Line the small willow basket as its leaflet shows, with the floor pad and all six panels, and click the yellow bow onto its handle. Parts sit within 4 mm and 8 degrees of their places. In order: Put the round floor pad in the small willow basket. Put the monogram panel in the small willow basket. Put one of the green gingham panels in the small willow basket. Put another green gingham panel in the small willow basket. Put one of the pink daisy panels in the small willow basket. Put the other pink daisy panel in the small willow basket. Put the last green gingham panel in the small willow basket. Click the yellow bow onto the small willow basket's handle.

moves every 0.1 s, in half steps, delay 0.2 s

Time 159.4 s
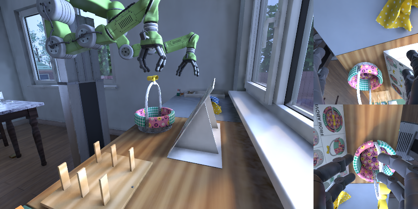C514 R495502416500600500406500534038t518473646i518527647m482527646r482473647e423464432 L554513519483597480575500434126t518574647i518426647m482426647r482574647e489464528

done
